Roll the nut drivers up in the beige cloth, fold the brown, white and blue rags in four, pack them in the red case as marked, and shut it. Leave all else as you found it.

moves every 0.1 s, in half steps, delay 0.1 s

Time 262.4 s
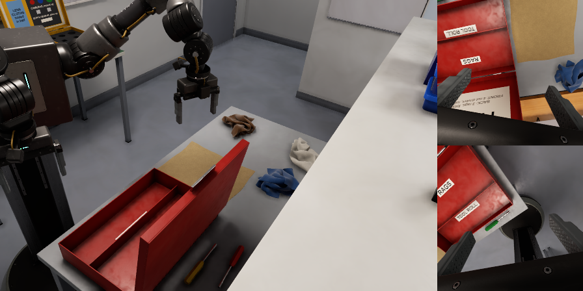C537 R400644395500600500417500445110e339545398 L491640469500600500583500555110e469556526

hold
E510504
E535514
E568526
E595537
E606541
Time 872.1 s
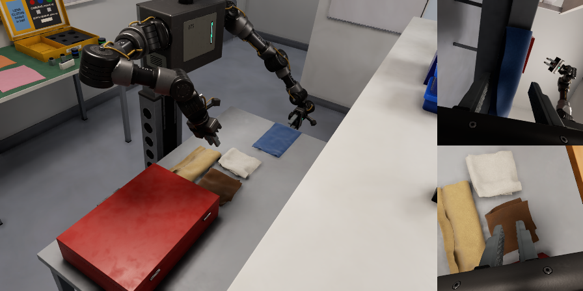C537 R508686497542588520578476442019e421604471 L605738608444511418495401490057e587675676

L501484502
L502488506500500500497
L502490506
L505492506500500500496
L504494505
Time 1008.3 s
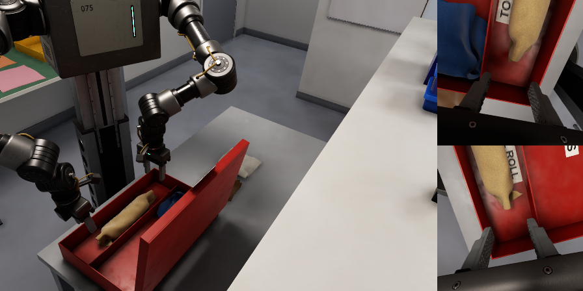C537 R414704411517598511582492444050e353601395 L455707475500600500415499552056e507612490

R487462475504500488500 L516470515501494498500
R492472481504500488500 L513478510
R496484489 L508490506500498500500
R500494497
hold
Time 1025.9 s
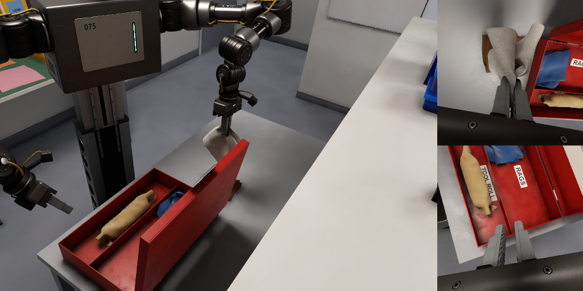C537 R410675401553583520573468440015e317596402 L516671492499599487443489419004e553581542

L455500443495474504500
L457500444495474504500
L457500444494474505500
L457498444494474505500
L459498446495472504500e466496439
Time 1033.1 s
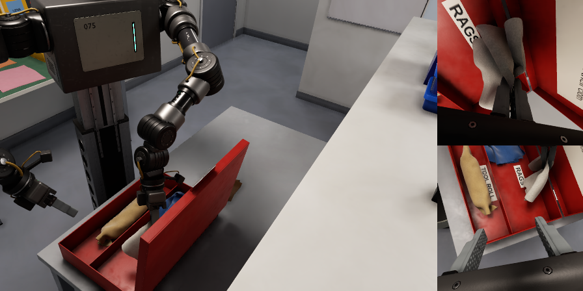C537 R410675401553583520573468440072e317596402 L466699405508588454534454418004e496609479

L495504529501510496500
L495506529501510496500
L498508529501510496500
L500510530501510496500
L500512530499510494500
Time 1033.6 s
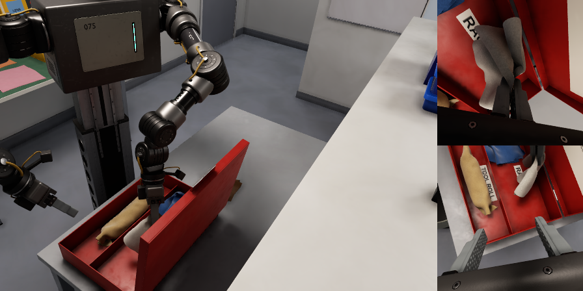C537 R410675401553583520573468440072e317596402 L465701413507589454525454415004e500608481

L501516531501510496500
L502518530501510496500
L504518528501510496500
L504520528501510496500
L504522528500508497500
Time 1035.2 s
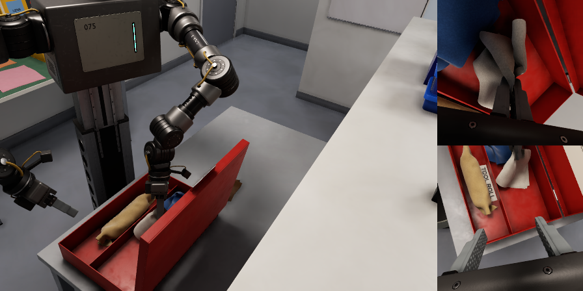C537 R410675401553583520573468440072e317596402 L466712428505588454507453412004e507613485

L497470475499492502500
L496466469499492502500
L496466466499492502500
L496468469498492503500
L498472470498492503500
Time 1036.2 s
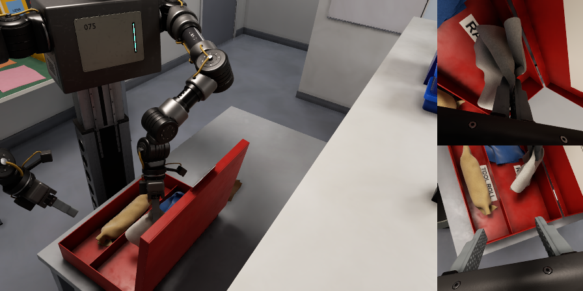C537 R410675401553583520573468440072e317596402 L465699415507588452521452415004e502607482

L503486472496492505500
L503490470496492505500
L503494467496492505500
L502498464495494504500
L502500461494494505500
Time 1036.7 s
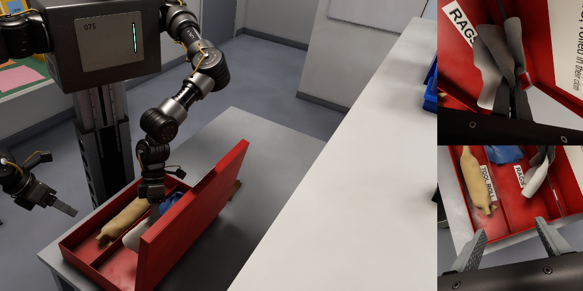C537 R410675401553583520573468440072e317596402 L466696407507587450529451418004e500606480

L503500460495494506500
L503500460495494506500
L502500464495494506500
L502502471495494506500
L503500477495494506500
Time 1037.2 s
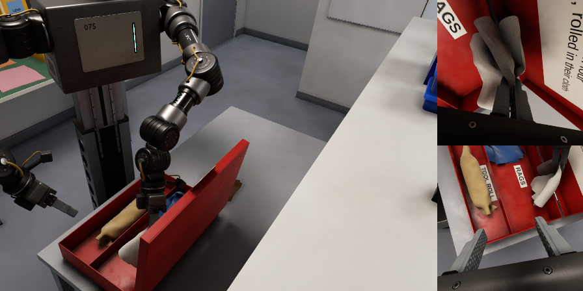C537 R410675401553583520573468440072e317596402 L466696397505585447535449421004e495609479

L501500488
hold
hold
hold
hold
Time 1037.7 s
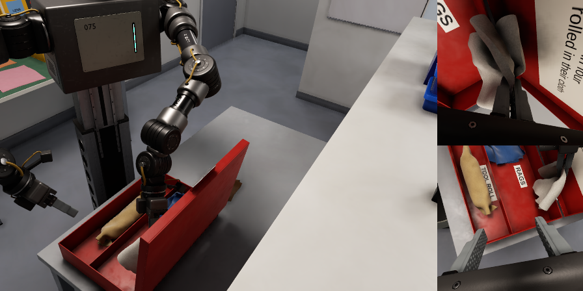C537 R410675401553583520573468440072e317596402 L467696393504584446539449424004e494610479

hold
hold
hold
hold
L496494505502490507500
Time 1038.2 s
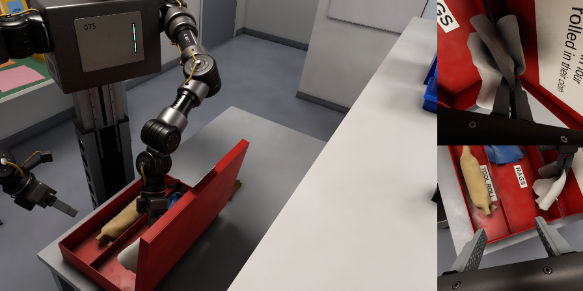C537 R410675401553583520573468440072e317596402 L467696393504584446539449424004e494610479

L490488510503482515500
L485484516505478519500
L484482518507478520500
L483478519507476520500
L481478521508476519500
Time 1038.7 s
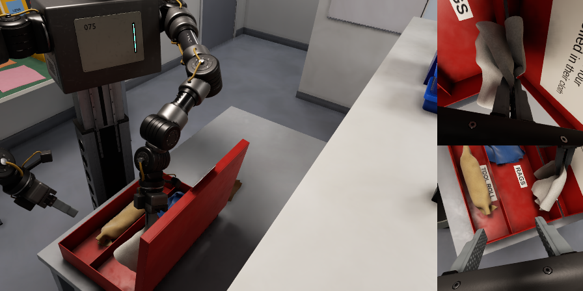C537 R410675401553583520573468440072e317596402 L464693396502586448553455428004e495610479

L479478521508476519500e506492502
L477480520505478519500e507490500
L477482520505478519500e509494502
L477484520507478520500e508504503
L479488517507478520500
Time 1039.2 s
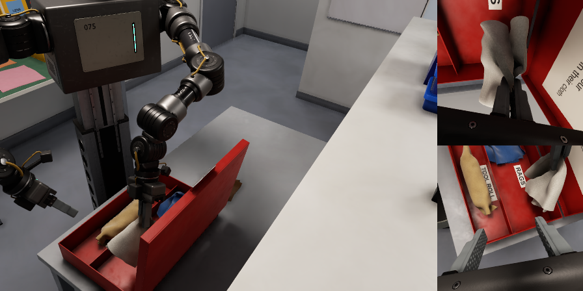C537 R410675401553583520573468440072e317596402 L459688401497588453573470439004e498609480

L479492517508478519500
L481498515509476517500
L479500514511478519500
L477502513514478518500
L479502511514478518500
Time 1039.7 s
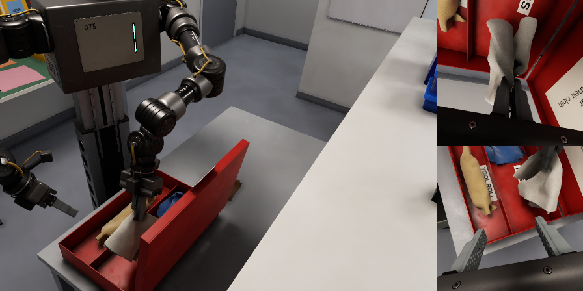C537 R410675401553583520573468440072e317596402 L453686405490591459589490455004e498611481

L477502510514478518500
L476502512512478517500
L476502512512478517500
L477502510514478518500
L478502509514478518500
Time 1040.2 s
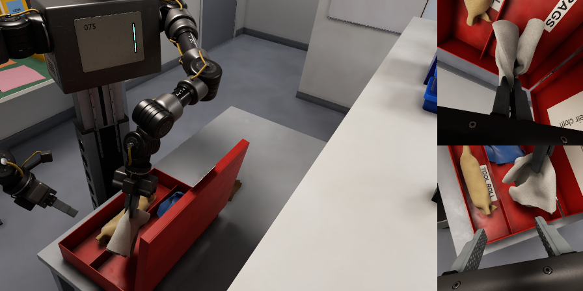C537 R410675401553583520573468440072e317596402 L448687408484593467596506471004e494614480

L478504509514478518500
L478502509514478518500
L481502505512478517500
L484502505512478517500
L484502505512478517500
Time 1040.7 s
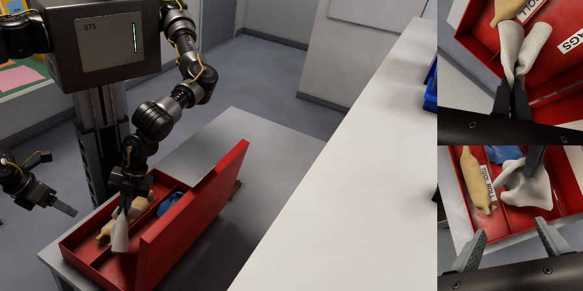C537 R410675401553583520573468440072e317596402 L442687410474593474597525494004e491617479

L488500503514478518500
L490500503512478517500
L496500502507486510500
L499500502
hold
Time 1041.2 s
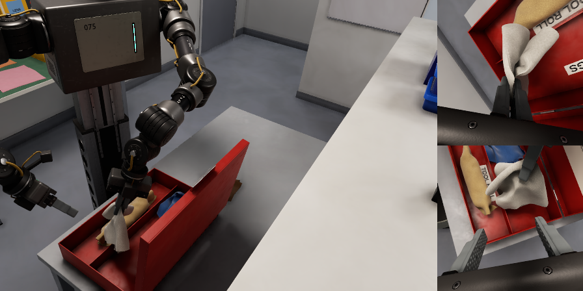C537 R410675401553583520573468440072e317596402 L439688411466591478591538514004e489619480

hold
hold
hold
hold
hold
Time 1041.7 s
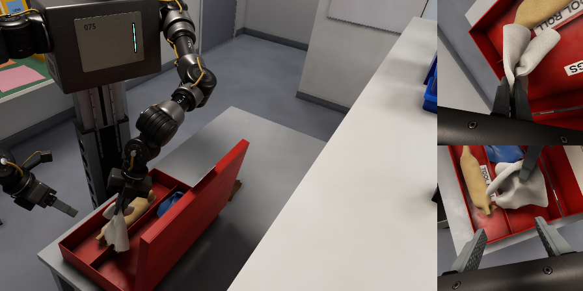C537 R410675401553583520573468440072e317596402 L439688411466591478591538514004e490619480

hold
hold
hold
hold
hold
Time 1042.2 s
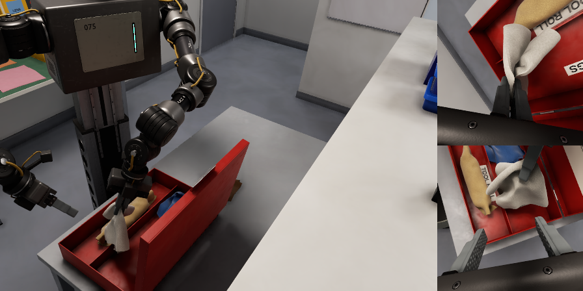C537 R410675401553583520573468440072e317596402 L439688411466591478591538514004e490619480

hold
hold
L507504498502500501500
L515510494
L518514493
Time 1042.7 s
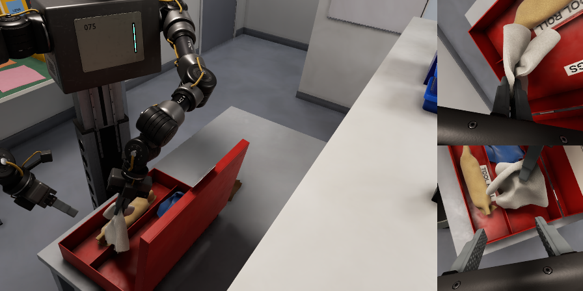C537 R410675401553583520573468440072e317596402 L440688411465591479591538514004e489619480

L515518494
L510524497
L506528502
L502532504
L503534502
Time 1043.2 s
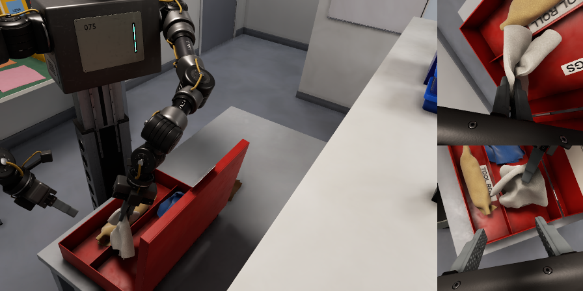C537 R410675401553583520573468440072e317596402 L443693409465591479591538515004e488621480

L502532504
L505524504
L508516509503500500500
L516510515506500499500
L524506521507500500500
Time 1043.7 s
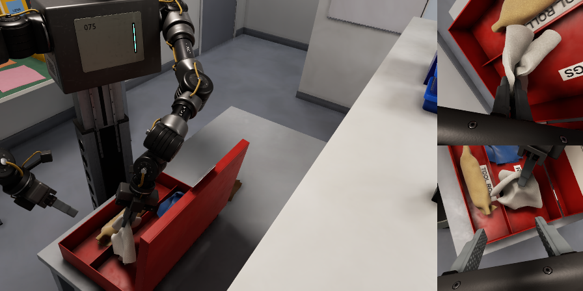C537 R410675401553583520573468440072e317596402 L444700410465592480591538515004e487625481

L533504523507500500500
L535504524508502499500
L534504521507502498500e519490505
L532508517
L531510512502500497500
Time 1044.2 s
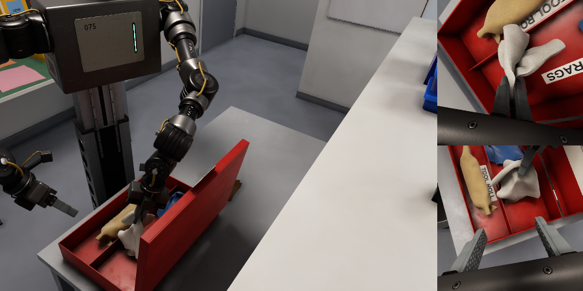C537 R410675401553583520573468440072e317596402 L451702416466593486592536516004e492624482

L530514508502498494500
L526514505500500493500
L526516505500500493500
L528516503499500494500
L526518505499498494500
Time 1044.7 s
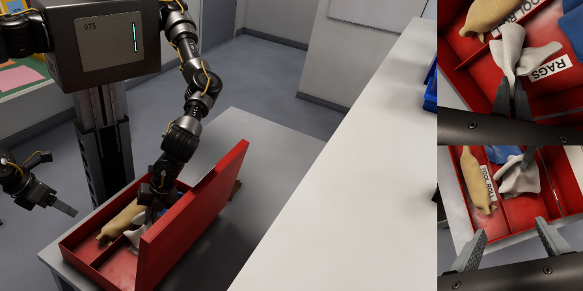C537 R410675401553583520573468440072e317596402 L458705418470595487593532516004e495624483

L528522506499498494500
L526524505499500494500
L526524505500500493500
L521520506500498493500
L515516504499498494500
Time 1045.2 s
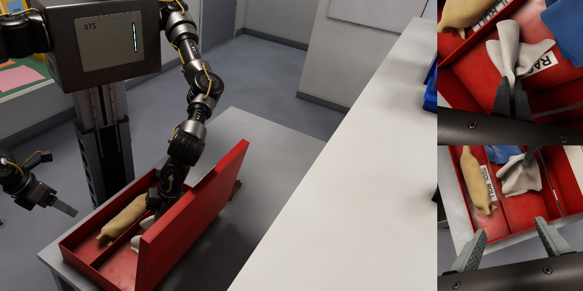C537 R410675401553583520573468440072e317596402 L465711419475596486595527517004e496626485

L509508502
hold
hold
hold
L506508502501500496500
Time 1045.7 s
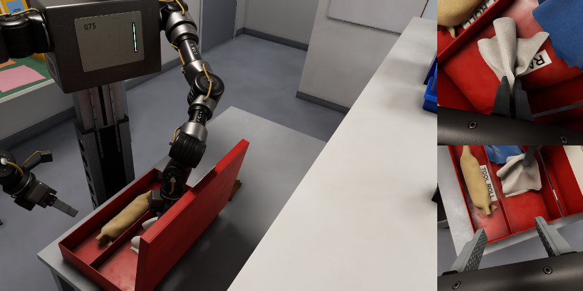C537 R410675401553583520573468440072e317596402 L467713419477596486595525517004e496627485

L512516501500500493500
L515522504500500493500
L518526503499500494500
L519530505499500494500
L518530503500500493500
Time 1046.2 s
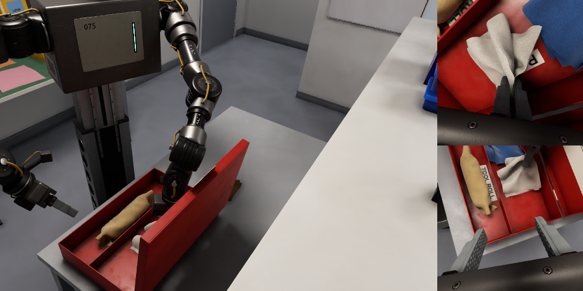C537 R410675401553583520573468440072e317596402 L470717420482597486596521517004e495629485

L513532503500498493500
L512532501500498493500
L510534503499500494500
L510534503499500494500
L510530503499498494500
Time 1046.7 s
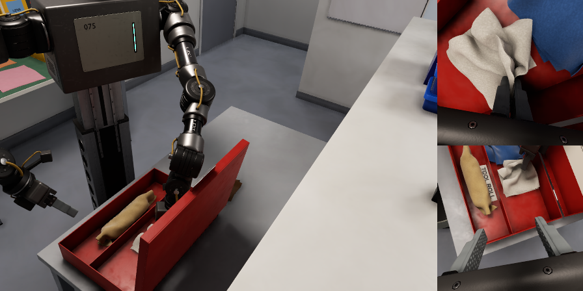C537 R410675401553583520573468440072e317596402 L474726421487598486597515518004e490632485

L507520500499500494500
L504512501499500494500
L502504501500500497500
hold
hold
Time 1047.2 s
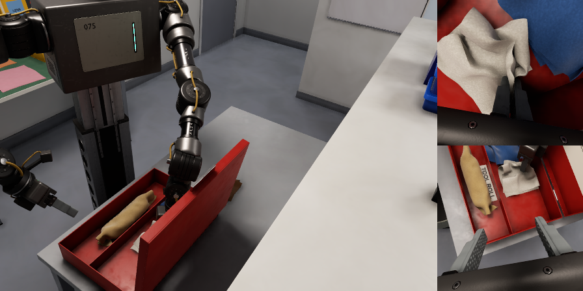C537 R410675401553583520573468440072e317596402 L475730421491599486598511518004e487634485

hold
hold
L505502504498500499500
L508504506497498498500
L508506509497498498500
L508504509497498498510
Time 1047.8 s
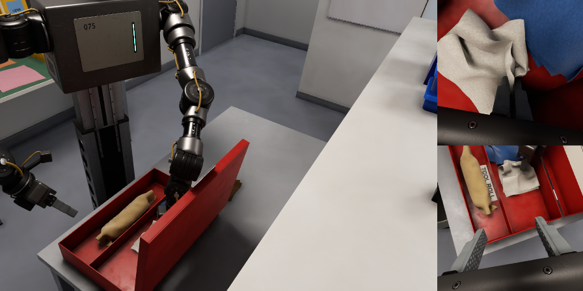C537 R410675401553583520573468440072e317596402 L476731421492598484598511518004e490635486

L505502506500500497504
L502502501500500500508
L498500499500500500500
hold
hold
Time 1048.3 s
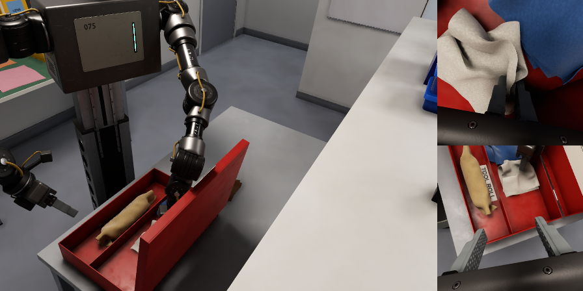C537 R410675401553583520573468440072e317596402 L477731422493598484598510518012e492636488

L502500501500500500497
hold
hold
hold
L500498500500500500509
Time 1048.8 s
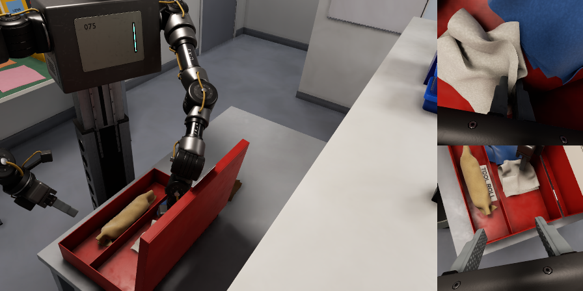C537 R410675401553583520573468440072e317596402 L477731422493598484598510518008e492636488

hold
hold
hold
L502500501
L511496509500500493500
L523492515501500486500
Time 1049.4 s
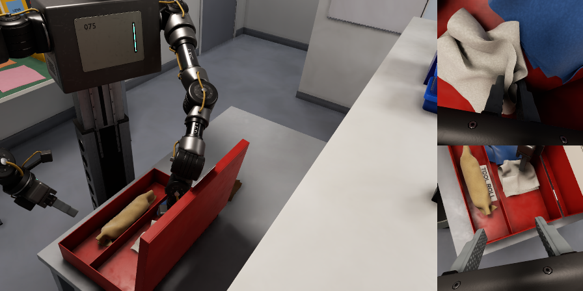C537 R410675401553583520573468440072e317596402 L477731422493598484598510518017e492636488

L531484522502498481500
L530478520502498481503e528484503
L518474516503500487500
L506470509502500494503
L498464506
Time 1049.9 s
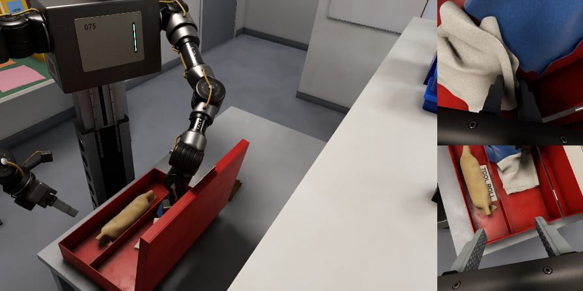C537 R410675401553583520573468440072e317596402 L483727427507599485598496519020e499633489

L496460505503500500500
L494460505
L492462507501500498505
L488464506500500500500
L485462503500500503503
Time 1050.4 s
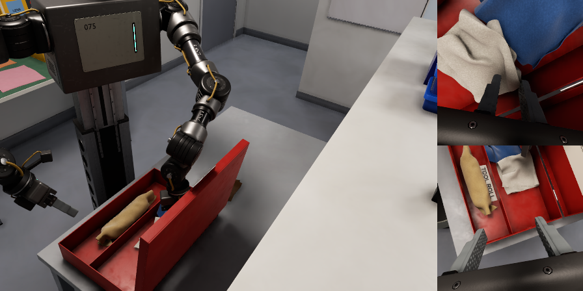C537 R410675401553583520573468440072e317596402 L482718428507599486598495519028e503629489

L478462503499500504500
L470464502498500506503
L466464502e503474492
L466466499498500503503e498462483
L466468499498502503500e498460483
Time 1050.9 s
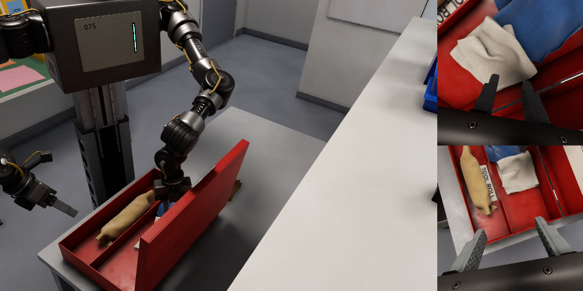C537 R410675401553583520573468440072e317596402 L476708429504599485598499520034e505625488

L467474500499502504503e499470489
L473478499499500504500e498480493
L482484501499500504500e500490497
L490492500
L497498500499500502500
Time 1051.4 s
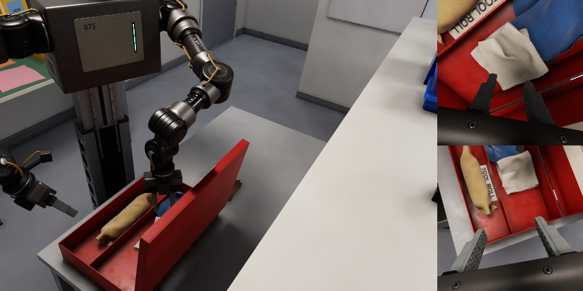C537 R410675401553583520573468440072e317596402 L469701428501599483598502519040e504618485

hold
hold
hold
L499506502500512500500
L498514503501522498497
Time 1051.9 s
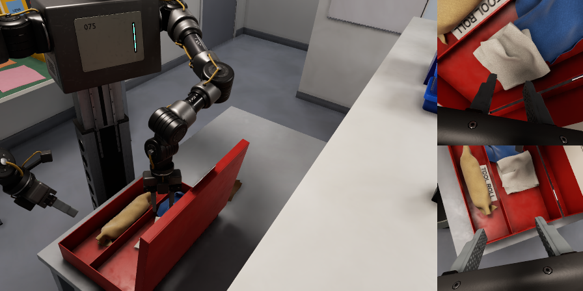C537 R410675401553583520573468440072e317596402 L468701428501598483598503518040e504618486

L498522506501528498500
L495526506501528498500
L495530506500528500500
L494532508502528501500
L495534506503528500500
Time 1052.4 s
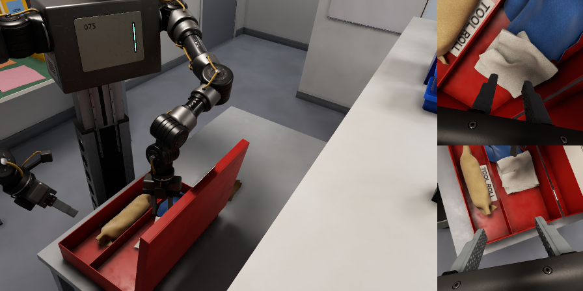C537 R410675401553583520573468440072e317596402 L467708430497599484600502494037e504620486

L495536506501528498500
L495536506500528500497
L495536506500528500500
L495536506501528498500
L495536506501528498500
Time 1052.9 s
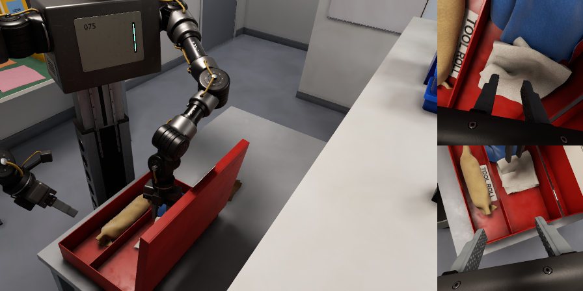C537 R410675401553583520573468440072e317596402 L466717431494599486595501469034e502624487

L498534503500528500500
L499532502500526500500
L499532502500518500500e485508496
L499534502500510500500
L500534500498506499500
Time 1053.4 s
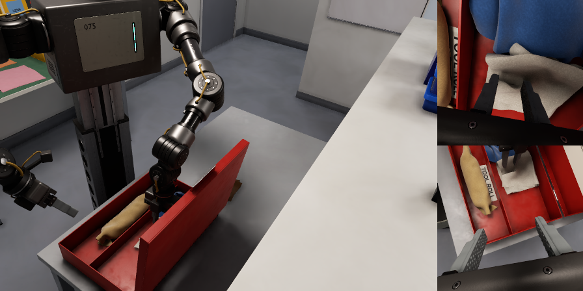C537 R410675401553583520573468440072e317596402 L465725432492599488587501451034e499627486

L498532499497504500500
L498526499497504500500
L500518497497504500500
L496510495497502500497
L494504491496500502508
